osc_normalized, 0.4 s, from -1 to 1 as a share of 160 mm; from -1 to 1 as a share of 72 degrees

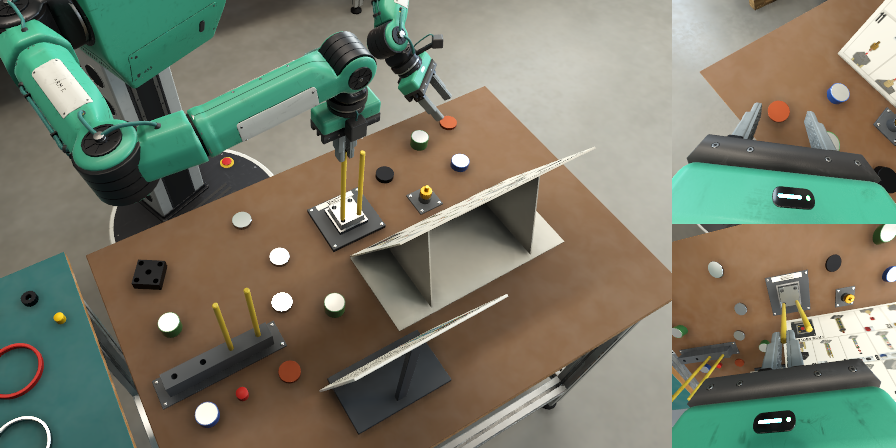R 610 1 257, 0 0 -100, 34 94 0, 9. L 582 395 61, 67 24 -70, 35 -94 1, 64. Camera 1061 -548 1080, -36 42 -83, 76 65 0

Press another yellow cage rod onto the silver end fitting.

[0.000, 0.000, -0.063, 0.000, 0.000, 0.000, 1.00, 0.000, 0.000, 0.000, 0.000, 0.000, 0.000, -0.17]
